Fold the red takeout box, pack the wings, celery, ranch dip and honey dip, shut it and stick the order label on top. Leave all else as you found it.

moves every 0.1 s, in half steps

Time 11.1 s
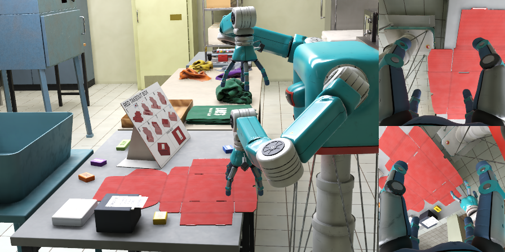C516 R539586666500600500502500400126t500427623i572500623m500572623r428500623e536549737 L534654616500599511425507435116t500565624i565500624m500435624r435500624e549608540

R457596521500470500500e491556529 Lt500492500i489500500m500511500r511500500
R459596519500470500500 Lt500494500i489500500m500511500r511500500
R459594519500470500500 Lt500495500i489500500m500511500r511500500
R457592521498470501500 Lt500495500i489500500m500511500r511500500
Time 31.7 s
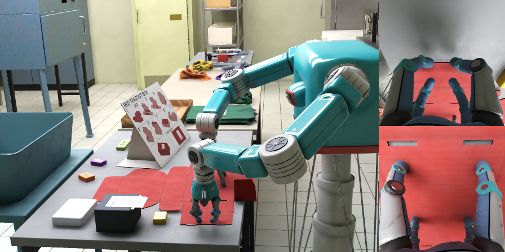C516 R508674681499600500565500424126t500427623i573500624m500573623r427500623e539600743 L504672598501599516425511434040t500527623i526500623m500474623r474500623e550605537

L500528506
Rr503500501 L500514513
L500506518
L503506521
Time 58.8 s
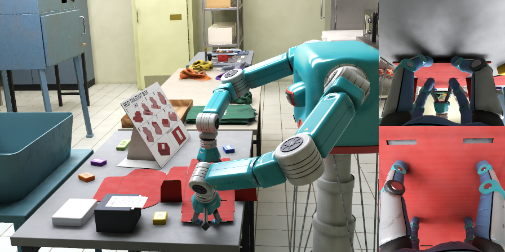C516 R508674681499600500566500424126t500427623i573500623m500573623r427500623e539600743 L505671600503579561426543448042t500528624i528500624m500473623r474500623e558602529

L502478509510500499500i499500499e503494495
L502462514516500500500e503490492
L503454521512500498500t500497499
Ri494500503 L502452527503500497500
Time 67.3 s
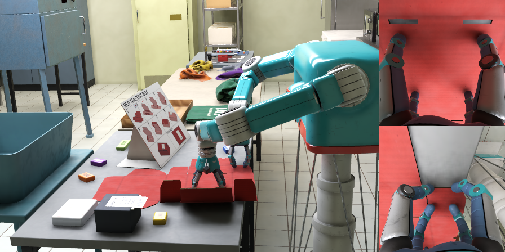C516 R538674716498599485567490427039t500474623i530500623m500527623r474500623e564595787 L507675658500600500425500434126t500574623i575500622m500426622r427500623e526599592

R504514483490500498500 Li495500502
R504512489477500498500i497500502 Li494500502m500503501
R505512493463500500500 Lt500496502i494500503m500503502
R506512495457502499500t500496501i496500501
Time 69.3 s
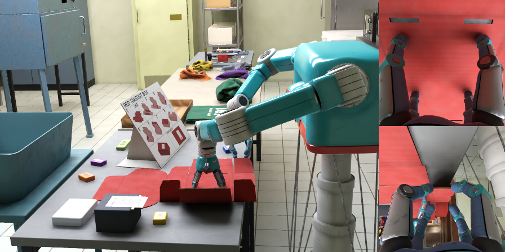C516 R539662715497577436568455442040t500473623i528500623m500527623r474500623e582590799 L507675658500600500425500434126t500573623i573500623m500427623r427500624e526599592

R495464451514500498500i488500497 Lr500500499
R496470446523500499500 Li490500503
R496478440530500498500 Lt500494501m500506502
R495486439533500498500i499500501
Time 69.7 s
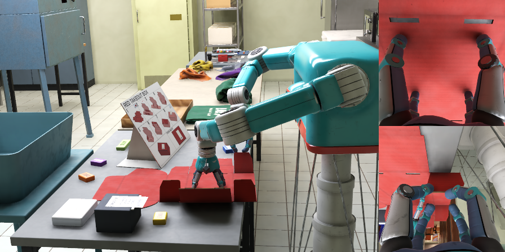C516 R539656705498588452568466435040t500473623i514500618m500527623r474500623e571586794 L507675658500600500425500434126t500573623i573500623m500427623r427500623e526599592

R494496437533500498500i504500503
R494506437533500498500i509500505 Lt500493502
R493522440523502499500i513500506 Li489500504
R493534443510502499500i517500508 Lt500493503r501500501
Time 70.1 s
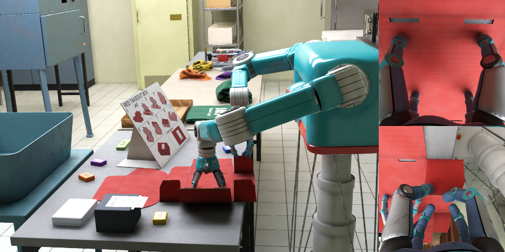C516 R538657691498595470567479429040t500473623i514500618m500527623r474500623e553590778 L507675658500600500425500434126t500573622i573500623m500427623r427500623e526599592

R493546451506500500500i521500509
R495546451i514500504 Lt500492503
R497550460i509500502
R498550470i505500501 Lm500507503
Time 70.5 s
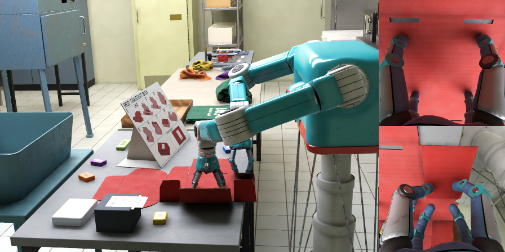C516 R537668682498596471567480429040t500473623i532500625m500527623r474500623e548599767 L507675658500600500425500434126t500573623i573500623m500427623r427500623e526599592

R500532484i502500500 Lt500492503
Ri500500499 Li488500504
Ri498500500
Ri498500501 Lr502500501
R499500498i496500501 Lt500492503
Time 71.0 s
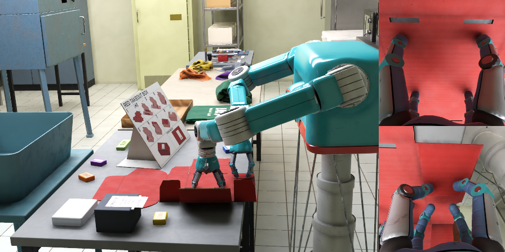C516 R537670681499596472567480429040t500473623i532500623m500527623r474500623e548601765 L507675658500600500425500434126t500573623i573500623m500427623r427500623e526599592

R500472500497502500500i495500501 Li488500505
R498438504i495500501
R498420510498502501500i496500500
R497422515500504500500i497500499 Lm500508503
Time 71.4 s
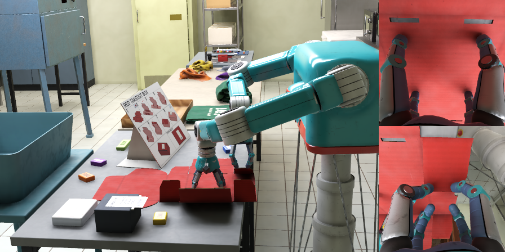C516 R537659682498596471567480428040t500473623i528500624m500527623r474500623e547595768 L507675658500600500425500434126t500573623i573500623m500427623r427500623e526599592

R490438540503502500500i499500499 Lt500492503i488500504
R481458567507500499500
R473478589509500498500
R468494598509500498500
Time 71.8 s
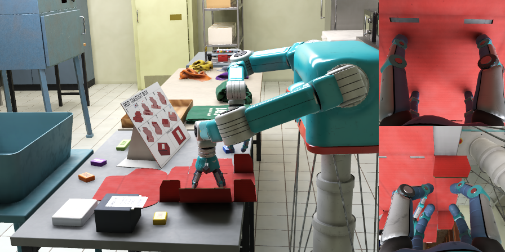C516 R534650695498597475566483427040t500473623i526500624m500527623r474500623e551585777 L507675658500600500425500434126t500573623i573500624m500427623r427500623e526599592

R462504601510500499500
R452508591510500499500 Li488500503
R429520568507500499500
R411532544e488504489 Li487500503r503500501
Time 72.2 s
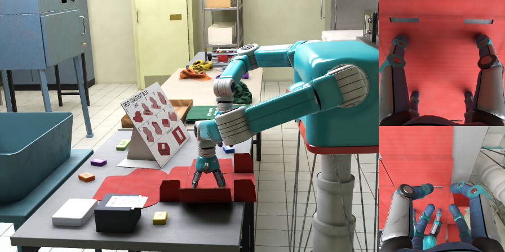C516 R523652714498598482565487426040t500473623i527500624m500527623r474500623e558581785 L507675658500600500425500434126t500573623i573500623m500427623r427500623e526599592

R403538528
R398538519
R400538515
R400540515 Li488500504m500508503
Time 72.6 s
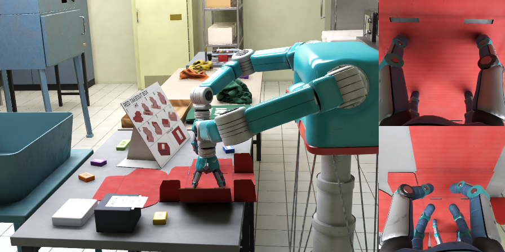C516 R501660719499598482566487426040t500473623i527500624m500527623r474500623e551586777 L507675658500600500425500434126t500573623i572500623m500427623r427500623e526599592

R400540515
R405540515
R438544511
R474544504 Lt500491502
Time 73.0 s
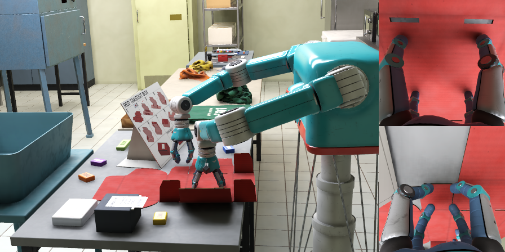C516 R484668722499598482566487426040t500473623i527500624m500527623r474500623e544594764 L507675658500600500425500434126t500573623i572500623m500427623r427500623e526599592

R492532497
R497520487
R499516480
R499516477 Lm500509503
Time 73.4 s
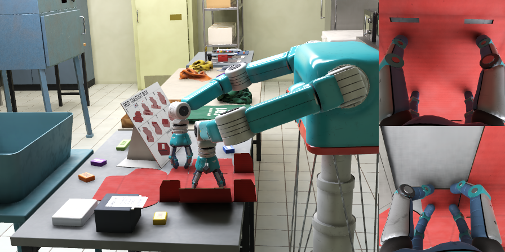C516 R482673721498599483565489425038t500475623i527500623m500527623r474500623e543597760 L507675658500600500425500434126t500572623i572500623m500427623r427500623e526599592

R502516477t500498501 Lt500492503i489500505
hold
Rt500498501 Li489500504
Ri498500501
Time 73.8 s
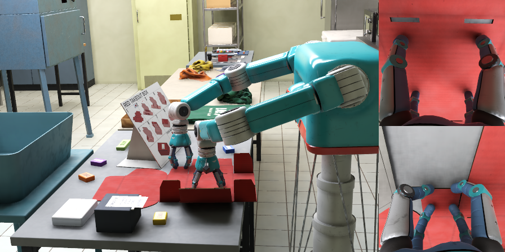C516 R482673720498599485565490425039t500474623i528500623m500527623r474500623e543597759 L507675658500600499425500434126t500572623i572500624m500427623r427500623e526599592

R503516482492500499500
R504514486479500500500t500497501e511514509
R503512492463500500500i497500501 Li490500503r503500501
R503510492459500501500 Lt500493503
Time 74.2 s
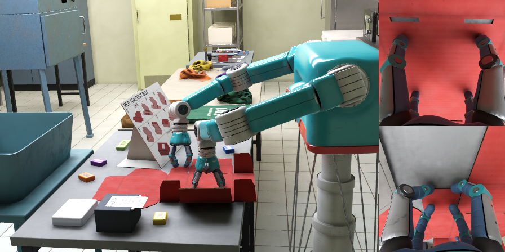C516 R482673721497595470565479427039t500474622i528500623m500527623r474500623e545598762 L507675658500600499425500434126t500572623i572500624m500427623r427500623e526599592

R503512492457500502500
R503508492459500501500t500497502i496500501
R503504492462500501500 Lt500493502m500508502
R503500492467500502500i496500501
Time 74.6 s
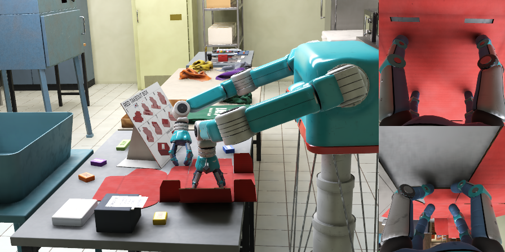C516 R482672722495584446566462435039t500474623i528500623m500527623r474500623e550604767 L507675658500600499425500434126t500572623i572500624m500428623r427500623e526599592

R503494492474500501500t500496501 Li491500503
R502488490479500500500t500496501i495500501 Lt500494502
R501484489484500500500i494500500 Lm500507503
R500486487t500501500i492500499
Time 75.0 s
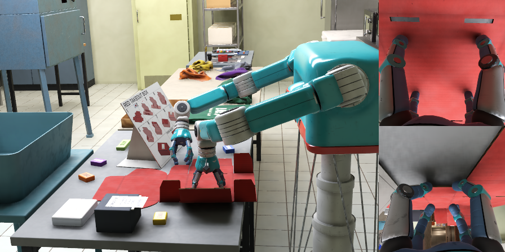C516 R482670723495578437567456440043t500470624i531500625m500527623r474500623e552606768 L507675658500600499425500434126t500572623i572500623m500428623r427500623e526599592

Rt500503499i490500498 Lr503500502
Ri489500497 Lm500507503
Ri489500496
R498494486i488500496 Lm500507503
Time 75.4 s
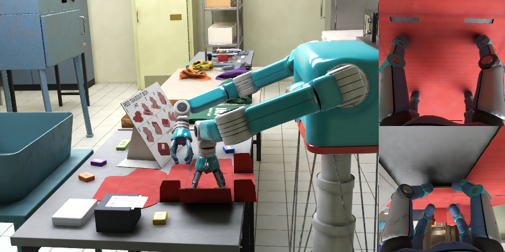C516 R482669722495578437567456440041t500473623i531500625m500527623r474500623e552606769 L507675658500600500425500434126t500572623i572500623m500428623r427500624e526599592

R497480479493502501500i487500496
R497464471490500501500i487500496 Li491500503
R499460464496500498500i488500496 Lr503500501
R497460460504500499500e488472505 Lt500495502
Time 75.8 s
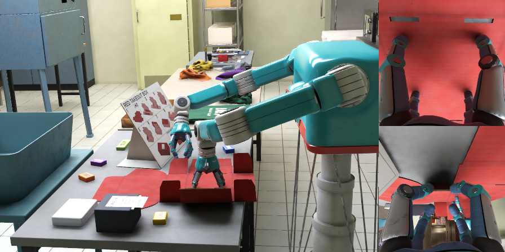C516 R482662719495577436567455441040t500473623i524500622m500527623r474500623e552604770 L507675658500600500426500433126t500572623i572500623m500428623r427500624e526599592

R497464453516500500500
R494468453524500498500i495500499
R495472451531500497500i499500500
R496480446534500497500i501500501 Lm500506503r502500501
